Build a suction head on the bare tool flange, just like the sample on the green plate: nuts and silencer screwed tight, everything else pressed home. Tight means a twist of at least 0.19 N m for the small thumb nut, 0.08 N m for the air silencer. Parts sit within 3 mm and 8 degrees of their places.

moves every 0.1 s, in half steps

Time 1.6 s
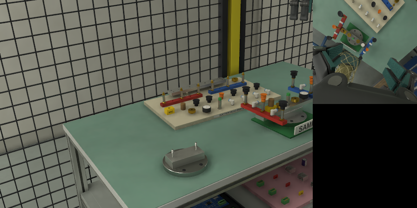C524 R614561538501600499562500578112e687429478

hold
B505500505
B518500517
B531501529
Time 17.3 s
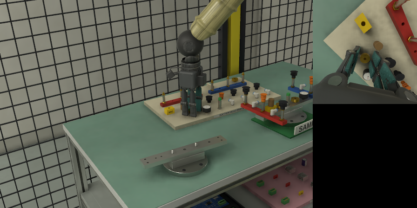C524 R524635538500600500545500589036e609492522

R500498500501500502464
hold
hold
hold
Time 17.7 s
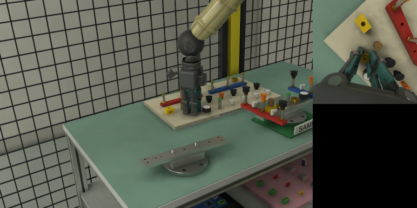C524 R524635538500600501545500589022e609492522

hold
hold
R499486498
R498470494500496500500
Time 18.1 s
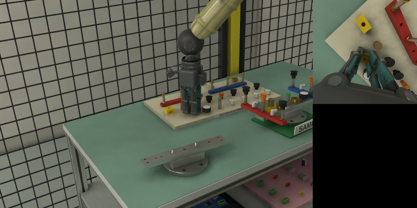C524 R524633538500600501545500589021e609491521

R496448480499476498500
R492434462499454498500
R486438448500436500500
R485454439500424500500
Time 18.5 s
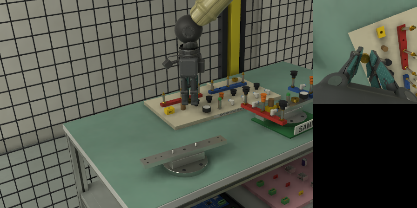C524 R522620529500600500508500600021e613484521

R485470435499418498500e511496513
R485478433499418498500e506504515
R485482433500418500500e502508510
R484484436500418500500e498510507
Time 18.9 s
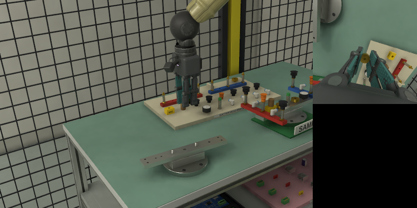C524 R519615515500600500448500585021e614484523

R484488436500420500500e494514507
R484490436500420500500e492516507
R485494433500418500500e490522506
R485494433500418500500e488522502
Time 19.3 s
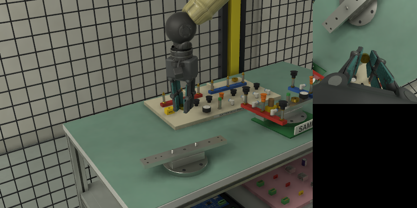C524 R515614500500600501408500539021e613488524

R485496433500418500500e486524501
R485498433502418499500e483528500
R485502435500420500500
R485502435500420500500
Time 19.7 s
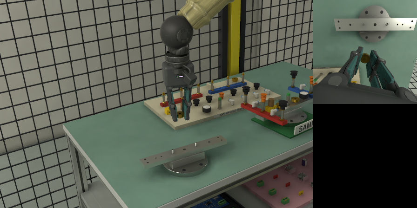C524 R512613486500600501402500479021e609493524

R485506435500418500500
R485506435500418500500
R483510434500418500500
R484514436500420500500e473542487
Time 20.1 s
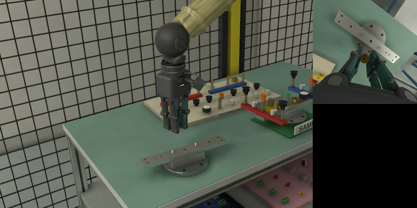C524 R509614474500600501428500431021e604500521

R486520437500424500500e473546487
R487522445500430500500e475542484
R491524461500450500500e480532486
R495524476500472500500e486524492
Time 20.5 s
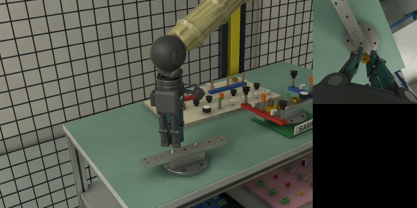C524 R506620462500600501472501404021e599509518

R499514492
hold
hold
R499498498500500500500
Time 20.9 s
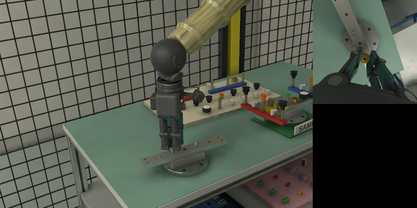C524 R506621461500600501475501403021e598510518

R499500498
R500506500
R501512502497500499500
R501514502
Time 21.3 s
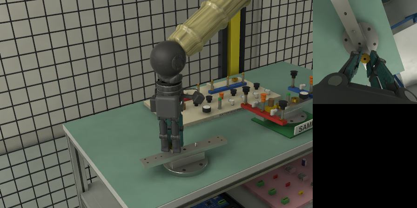C524 R506623461500600500475500403021e598512518

R501512502
hold
hold
hold
hold
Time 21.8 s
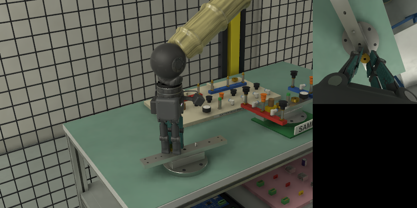C524 R506624461500600500475500403021e598512518

R500504500500514500500
R500508500500536500500
R500504500500566500500e497484482
R502502499500592500500
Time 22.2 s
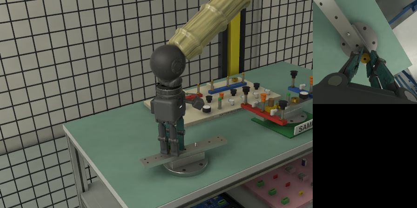C524 R506625461500600499449500414021e597511516

R500502500500606500500e498468467
R500502500500608500500
R500502500500606500500e498466462
R500500500500606500500
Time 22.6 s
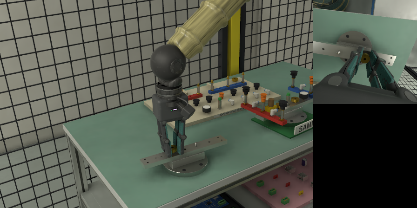C524 R506625461500600499406500467021e597504508

R500500500500608500500e497466454
R500500500502608499500
R500500500502608499500
R500500500502606499500e499472447
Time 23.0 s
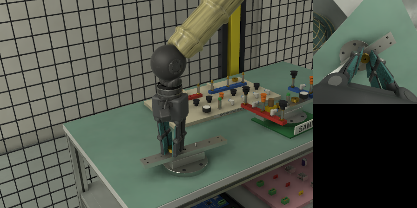C524 R506625461500600499416500555021e596496497

R500500500500606500500
R500500500500606500500
R500500500502600499500
R500500500502592499500e498484451
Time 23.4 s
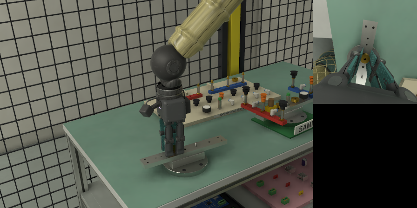C524 R506625461500600500471500596021e596491485

R500500500500590500500e499492477
R500500500500588500500e500498494
R500500500502588499500e500500494
R500500500500590500500e501500497
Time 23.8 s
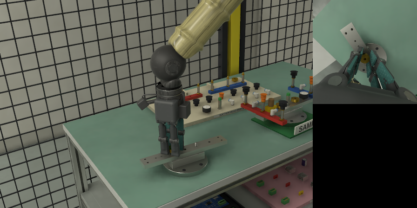C524 R506625461500600500546500589021e596490482

R500500500501590502500e500500500
R500500500501588502500e500500504
R500500500500588500500e500502506
R500500500498590501500e500498496
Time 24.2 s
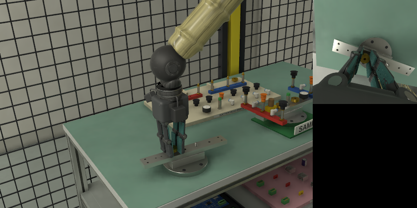C524 R506625461501600501591499541021e596490482

R500500500499590503500e500498496
R500500500499588503500e501498497
R500500500499584503500e501502513
R500500500501574502500e500508528
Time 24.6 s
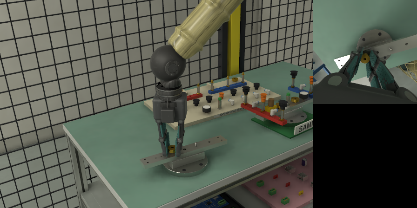C524 R506625461500600500597500476021e596490482

R500500500501556502500e501508530
R500500500498538501515e501506519
R500500500498522501509
R500500500501504502500e501500504
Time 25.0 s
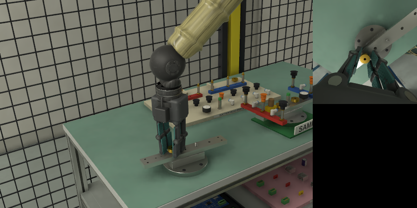C524 R506625461501600500585499447033e596492487

R500500500501472502500e501506519
R500500500500442500500
R500500500500418500500e500520545
R502500499502400499500
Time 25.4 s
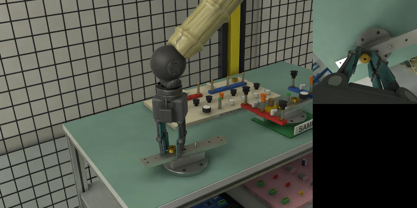C524 R506625461500600500599500483030e596494493

R500500500502394499500e502530555
R500500500500394500500
R500500500500392500500e503534552
R502500499500392500500
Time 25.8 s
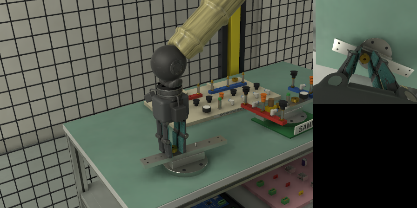C524 R506625461500600500580500560030e597501504

R499500498499394498500e501536542
R499500498502394499500e501538540
R500502500502394499500
R502502499500392500500
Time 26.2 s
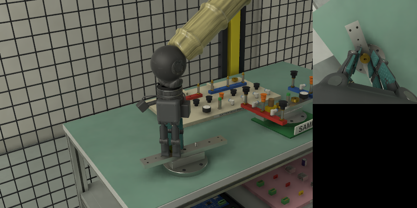C524 R506625461500600500512500599030e597508513

R501500497500392500500e502536533
R500500500500394500500
R499502503500394500500e502534527
R500500500500392500500
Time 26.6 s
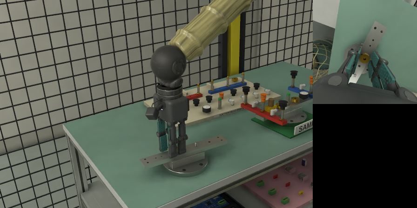C524 R506625461500600500444500583030e598516520

R501500497502392499500e502532521
R501500497502394499500
R500502500500396500500e503530518
R500498500500396500500
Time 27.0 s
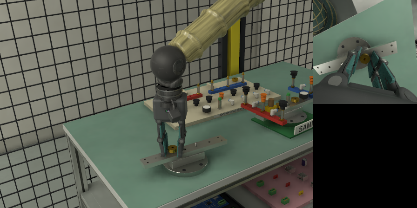C524 R506625461500600500400500507030e598522524

R502500499500398500500e501526514
R500498500500400500500
R500502500500408500500e500524511
R500502500500418500500
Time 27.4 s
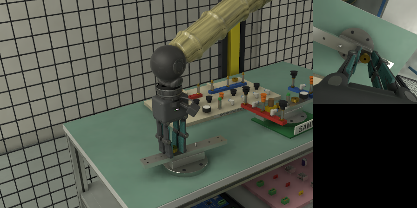C524 R506625461500600500422500438030e598527527

R499500498500438500500e504516509
R500498500500460500470
R502500499500478500500
hold
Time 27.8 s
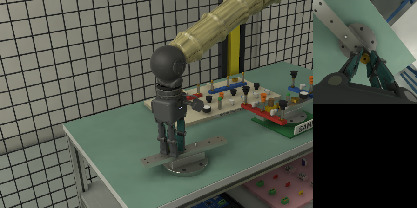C524 R506625461500600500448500415022e599529528

R502500499500498500500
hold
hold
R502500499500528500500
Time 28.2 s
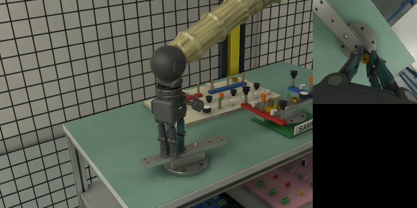C524 R506625461500600500446500416021e599529528

R502500499500558500500e501490497
R502500499500580500500
R502500499500594500500e498480490
R502500499500602500500
